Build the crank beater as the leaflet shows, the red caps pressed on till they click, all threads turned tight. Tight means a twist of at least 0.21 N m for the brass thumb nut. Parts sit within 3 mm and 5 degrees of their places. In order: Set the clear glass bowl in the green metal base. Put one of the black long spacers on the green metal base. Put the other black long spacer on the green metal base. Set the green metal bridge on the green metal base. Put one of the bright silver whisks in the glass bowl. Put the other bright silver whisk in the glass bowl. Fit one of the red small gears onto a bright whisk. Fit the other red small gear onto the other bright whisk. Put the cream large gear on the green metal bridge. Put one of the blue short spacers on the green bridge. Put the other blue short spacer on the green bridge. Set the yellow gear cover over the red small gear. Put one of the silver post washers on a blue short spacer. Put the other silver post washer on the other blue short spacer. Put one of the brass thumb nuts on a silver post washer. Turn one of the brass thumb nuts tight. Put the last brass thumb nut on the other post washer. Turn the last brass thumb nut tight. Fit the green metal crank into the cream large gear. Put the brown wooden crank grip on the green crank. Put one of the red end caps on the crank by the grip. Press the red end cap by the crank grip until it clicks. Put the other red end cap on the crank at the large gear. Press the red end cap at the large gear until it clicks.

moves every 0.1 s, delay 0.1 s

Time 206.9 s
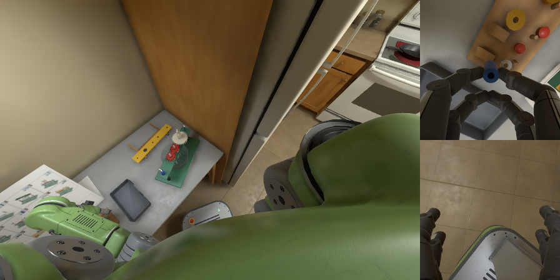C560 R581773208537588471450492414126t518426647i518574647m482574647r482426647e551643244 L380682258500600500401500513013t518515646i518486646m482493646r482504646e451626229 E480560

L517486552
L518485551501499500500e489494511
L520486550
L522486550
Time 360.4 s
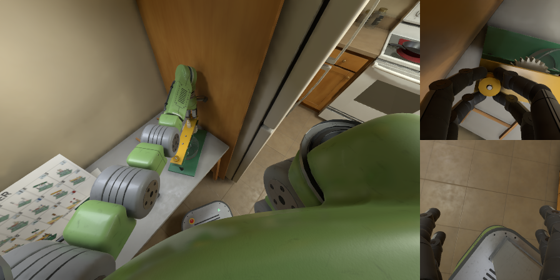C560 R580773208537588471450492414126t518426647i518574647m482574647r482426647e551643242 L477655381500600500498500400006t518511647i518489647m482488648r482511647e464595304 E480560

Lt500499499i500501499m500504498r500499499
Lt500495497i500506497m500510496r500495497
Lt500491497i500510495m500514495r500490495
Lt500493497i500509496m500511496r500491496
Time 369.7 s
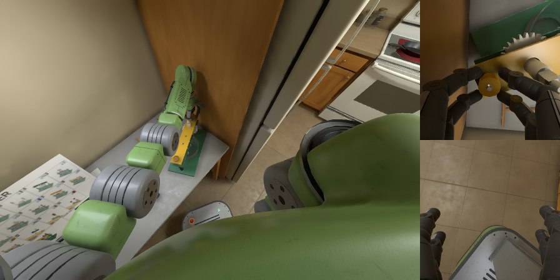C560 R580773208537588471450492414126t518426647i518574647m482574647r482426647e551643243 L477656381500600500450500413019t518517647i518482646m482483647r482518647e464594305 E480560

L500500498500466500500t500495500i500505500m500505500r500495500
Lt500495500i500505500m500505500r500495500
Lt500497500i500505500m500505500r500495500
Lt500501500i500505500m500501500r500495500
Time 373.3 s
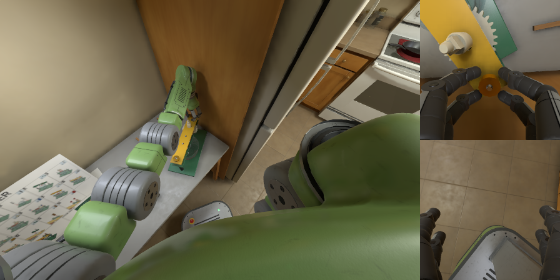C560 R580773208537588471450492414126t518426647i518574647m482574647r482426647e551643243 L477656381500600500423500564021t519518647i518481647m482481647r482519647e464593304 E480560

L499499499500445500500
L500499498500445500500
L499499498501445500500
L499500498501445500500
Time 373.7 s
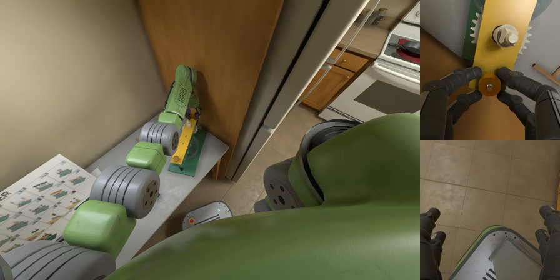C560 R580773208537588471450492414126t518426647i518574647m482574647r482426647e551643243 L477656381500600500400500492020t519518647i518482647m482482647r482518647e464593305 E480560

L499499499500445500500
L500498499500445499500
L500499498500445500500t500497500i500503500m500503500r500497500
L499500498500445500500t500495500i500505500m500505500r500495500
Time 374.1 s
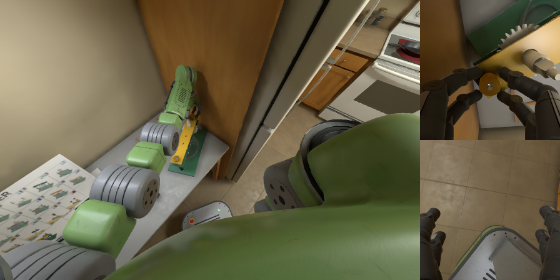C560 R580773208537588471450492414126t518426647i518574647m482574647r482426647e551643243 L477656381500600500434500424020t519518647i518482647m482482647r482518647e464594305 E480560

L499499499501448500500t500495500i500505500m500505500
L499499499501466500500t500495500i500505500m500505500r500495500
Lt500495500i500505500m500505500r500495500
Lt500495500i500500499m500505500r500495500
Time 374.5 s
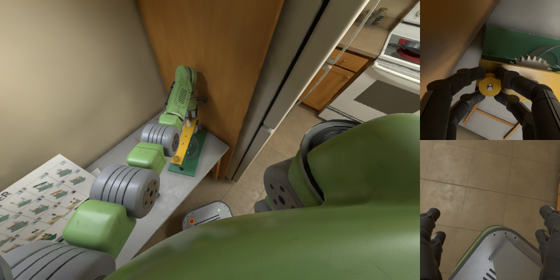C560 R580773208537588471450492414126t518426647i518574647m482574647r482426647e551643242 L477656381500600500496500400009t519512647i518487647m482487647r482513647e464594304 E480560

Lt500499500i500499500m500505500r500499500
L499499499500504500500m500506500
L499499499500521500500t500496498i500506498m500505498r500494498
L500500498500541500500t500492496i500511496m500508495r500489495
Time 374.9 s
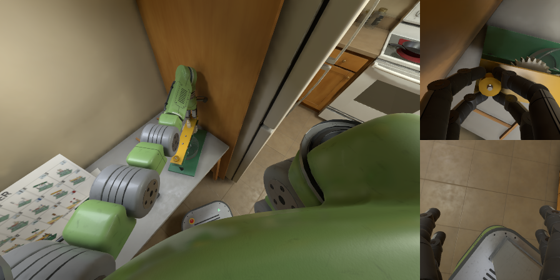C560 R580773208537588471450492414126t518426647i518574647m482574647r482426647e551643243 L477656381499600500496500400008t519510647i518486647m482491648r482512647e464594304 E480560

L500500498500553500500t500492497i500511496m500509495r500489496
L499499498500556500500t499493497i500510496m500508495r500490495
L499498498500556500500t499493497i500510496m500509496r500490496
L500498498500555500500i500511495m500510495r500490495
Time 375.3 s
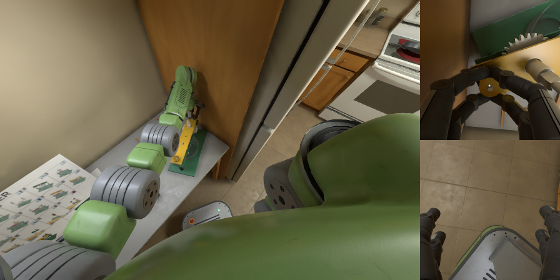C560 R580773208537588471450492414126t518426647i518574647m482574647r482426647e551643242 L477656381500600500436500424000t519505645i518491645m482495645r482506645e464594304 E480560

L500498498500555500500i500511496
L500498498500555500500
L499498498500555500500
L499498498500555500500
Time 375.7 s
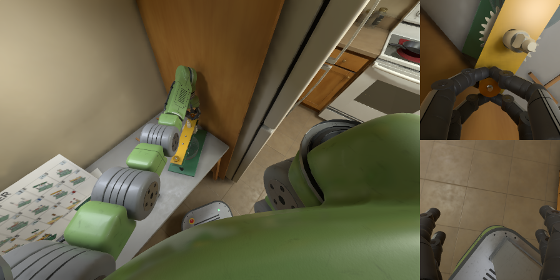C560 R580773207537588470450492414126t518426647i518574647m482574647r482426647e551643242 L477656380500600500400500490000t519505645i518492645m482495645r482506645e464594304 E480560

L499498498500555500500
L499498498500556500500
L499498498500555500500
L499498498500555500500
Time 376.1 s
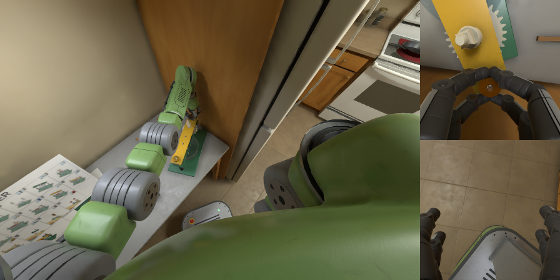C560 R580773207537588470450492414126t518426647i518574647m482574647r482426647e551643242 L477656380500600500422500563000t519505645i518492645m482495645r482506645e464592304 E480560

L499498498501555500500e500501500
L499498498501556500500
L499498498500556500500
L499498498500555500500m500509496r500490496
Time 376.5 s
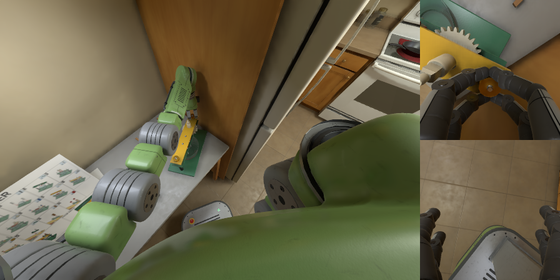C560 R580773207537588471450492414126t518426647i518574647m482574647r482426647e551643242 L477656380500600500489500599000t519505645i518492645m482495645r482506645e464592304 E480560

L499498499500555500500t499498499i500505498m500504498r500495498
L499498499500548500500t499507500i500497499m500494500r500505500
L499498499500512500500t499512501i500491501m500487501r500511501
L499498499501472500500t499512501i500490501m500487501r500512501
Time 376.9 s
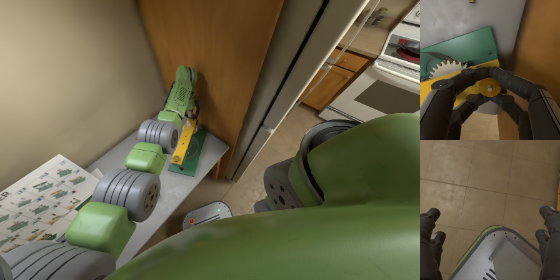C560 R580773208537588471450492414126t518426647i518574647m482574647r482426647e551643242 L477656381499600500559501581000t519507645i518491645m482494645r482507645e464589305 E480560

L499499498501450500500t500509502i500491502m500488502r500510502
L499500498500445500500t500503501i500496501m500495501r500504501
L499500498500445499500t500499500i500499500m500499500
L499499498500445499500m500502500r500499500
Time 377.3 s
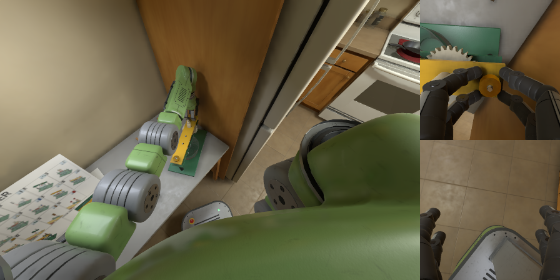C560 R580773208537588471450492414126t518426647i518574647m482574647r482426647e551643243 L477656381499600500510500600022t518519647i518481647m482480647r482519647e464591304 E480560

L500500498500445500500t500499500
L500499499500445500500m500501500
L500499499500444500500
L499498499500444500500
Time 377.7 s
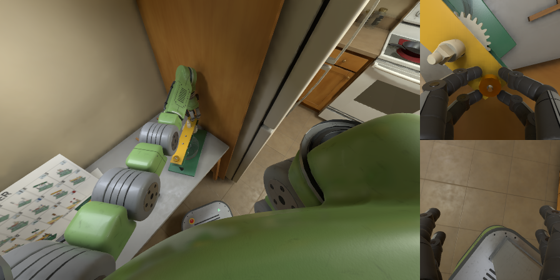C560 R580773208537588471450492414126t518426647i518574647m482574647r482426647e551643243 L477656381500600500437500578020t518518647i518482646m482482647r482518647e464593304 E480560

L499499498500445500500
L499499498500445500500
L499499498500445500500
L499499499500445500500
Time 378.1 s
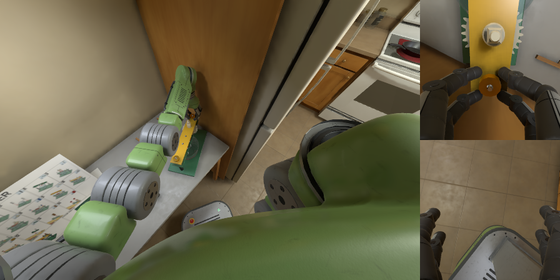C560 R580773208537588471450492414126t518426647i518574647m482574647r482426647e551643242 L477656381500600500401500511020t518518647i518482646m482482647r482518647e464593304 E480560

L499499499500445500500
L500499499501445500500
L500499498501444500500
L500500498500445500500t500496500i500503500m500503500r500497500
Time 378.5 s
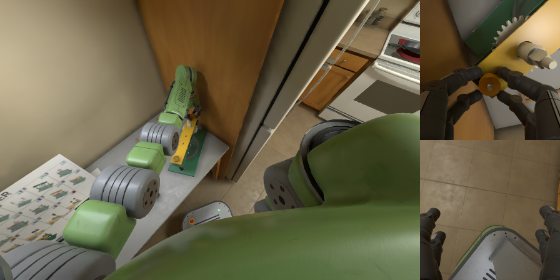C560 R580773208537588471450492414126t518426647i518574647m482574647r482426647e551643242 L477656381500600500421500438020t518518647i518482646m482482647r482518647e464593304 E480560

L499499498500445500500t500494500i500505500m500505500r500495500
L499499499500449500500t500494500m500505500r500495500
L499499499500466499500t500494500i500505500m500505500r500494500
Lt500494500i500505500m500505500r500494500
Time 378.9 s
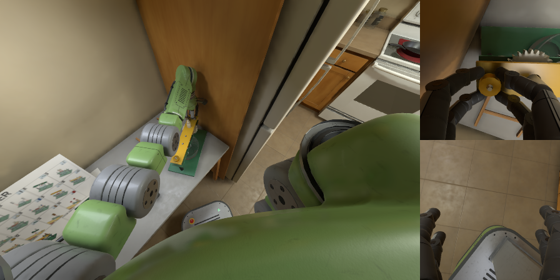C560 R580773208537588471450492414126t518426647i518574647m482574647r482426647e551643243 L477656381499600500485500401011t518512647i518486647m482486647r482514647e464594304 E480560

Lt500499499i500505500m500505500r500494500
Li500505500m500500499r500494500
L499499498501504500500i500502500m500500499r500499499
L499499498500522500500t500486495i500515493m500517493r500484492
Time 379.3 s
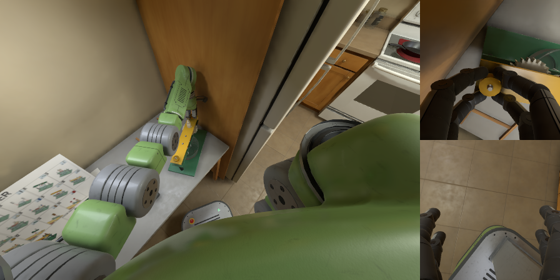C560 R580773208537588471450492414126t518426647i518574647m482574647r482426647e551643243 L477656381500600500498500400005t519511647i518490647m482488647r482509648e464594305 E480560

L499499498500542500500t500473486i500533479m500535479r500466477
L499499499500553500500t500471482i500538472m500539473r500461472
L499498499501555500500t499474482i500539469m500538471r500460468
L500497498501556500500t498474480i500543463m500538467r500458463
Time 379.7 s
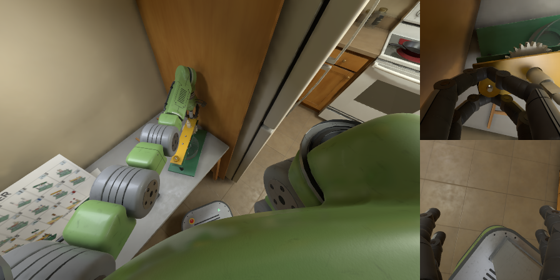C560 R580773207537588470450492414126t518426647i518574647m482574647r482426647e551643242 L477656380500600500451500413000t520499643i518494645m482498643r482504645e464594304 E480560

L500497498500556500500t497472478i500546458m500541462r500455458
L500497498500556500500i500547457
L500497498500556500500
L500497498501556500500i500548456
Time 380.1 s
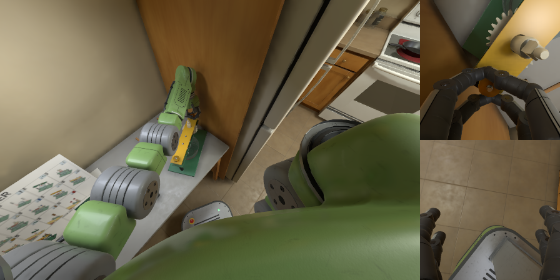C560 R581773207537588470450492414126t518426647i518574647m482574647r482426647e551643242 L477656380500600500404500472000t521498642i518492646m482498643r482505645e464593304 E480560

L500497498501556500500r500454458
L500497498501556500500
L499497498500556501500i500549455r500453457
L499497498500556501500r500452456e500500501
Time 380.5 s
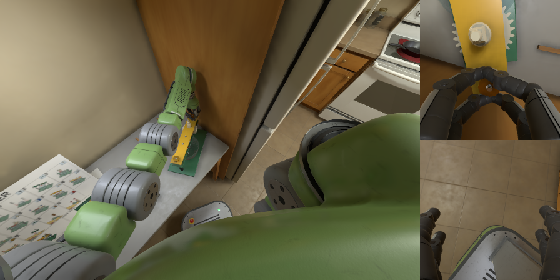C560 R580773207537588470450492414126t518426647i518574647m482574647r482426647e551643242 L477656380500600500412500548000t521497641i518491647m482499643r482506646e464593304 E480560

L499497498500556500500i500550454
L498497498501557500500r500452455
L497498499501553500500
L497499501500535500500t497476481r500452455
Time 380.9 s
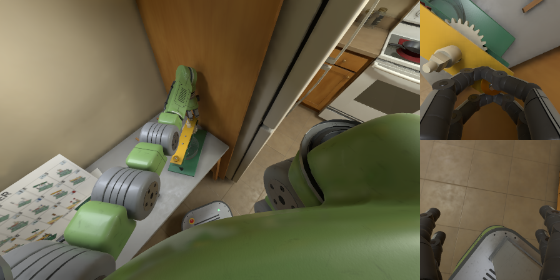C560 R580773208537588471450492414126t518426647i518574647m482574647r482426647e551643243 L477656380500600500472500596000t521495640i518490647m482500643r482506646e464593305 E480560

hold
hold
Lm500540463r500451454
L498500501501503500500
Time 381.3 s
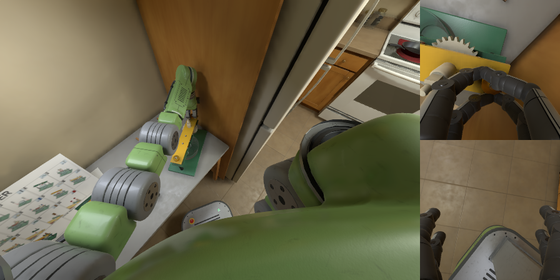C560 R580773208537588471450492414126t518426647i518574647m482574647r482426647e551643243 L477656381500600500502500600000t521494640i518489647m482500642r482507647e464592305 E480560

L498500501501514500500
L498500502500524500500r500450453
L498501502500520500500
hold
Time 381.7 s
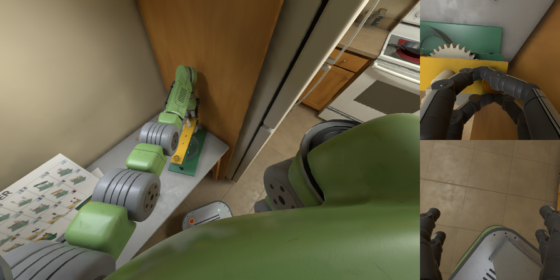C560 R580773208537588471450492414126t518426647i518574647m482574647r482426647e551643244 L477655381500600500523500597000t521494640i518489647m482500642r482507647e464592305 E480560

hold
hold
L498501502500515500500
L498501502500527500500
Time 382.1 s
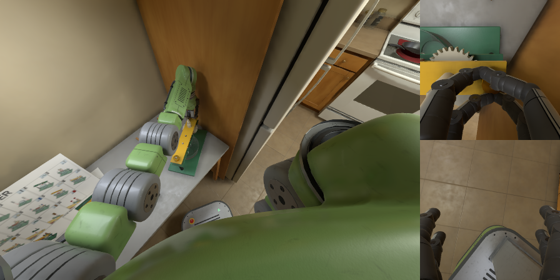C560 R580773208537588471450492414126t518426647i518574647m482574647r482426647e551643244 L477655381500600500527500596000t521494640i518489647m482500642r482507647e464592305 E480560

L498502501500523500500i500552453
hold
L498502500
hold
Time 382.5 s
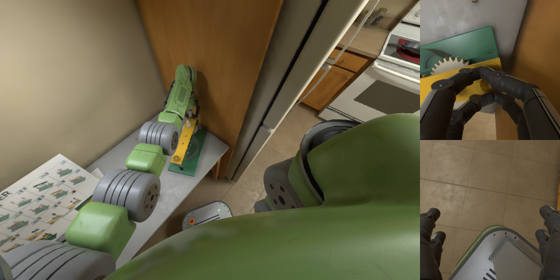C560 R580773208537588471450492414126t518426647i518574647m482574647r482426647e551643243 L477655381500600500550500587000t521494640i518489647m482501642r482508647e464592305 E480560

L498502501500503500500
L498502501500512500500
L498502500500520500500
L498502500500516500500r500449452
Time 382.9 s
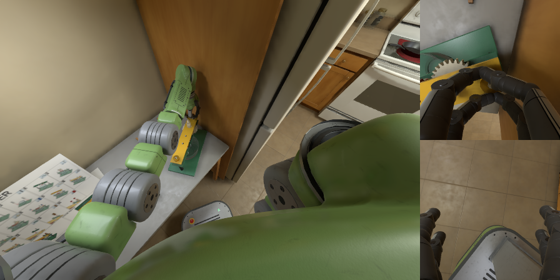C560 R580773208537588471450492414126t518426647i518574647m482574647r482426647e551643243 L477655381500600500558500581000t521494640i518489647m482501642r482508647e464591305 E480560

L499503501500508500500m500540462r500451454
hold
hold
L499503500500515500500m500540463
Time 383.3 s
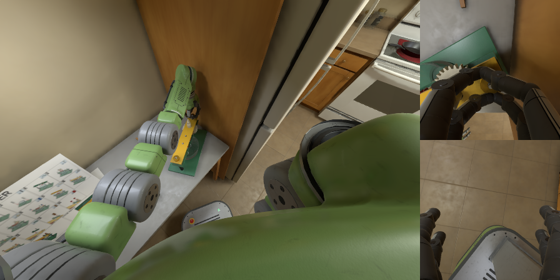C560 R580773208537588471450492414126t518426647i518574647m482574647r482426647e551643243 L477655381500600500567500574000t520494640i518489647m482500642r482507647e464591305 E480560

L499503500500527500500r500450453
L499503500500522500500
L499503499499509500500r500449452
L498503499
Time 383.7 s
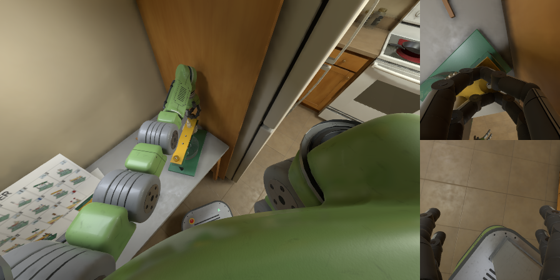C560 R580773208537588471450492414126t518426647i518574647m482574647r482426647e551643243 L477655381500600501584500555000t520494640i518489647m482501642r482508647e464590305 E480560

hold
L498503499500500500500
hold
L498503499500502500500
L498503499500510500500
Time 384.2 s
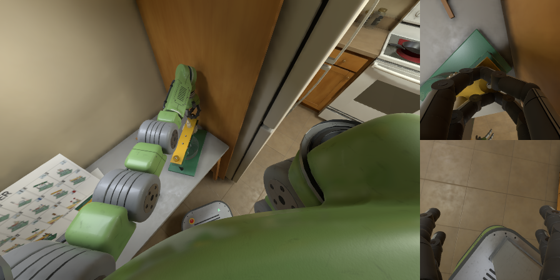C560 R580773208537588471450492414126t518426647i518574647m482574647r482426647e551643243 L477655381500600500584500554000t520494640i518489647m482501642r482508647e464590305 E480560

L498503499500517500500
L498503499500514500500
Lt498477481
hold
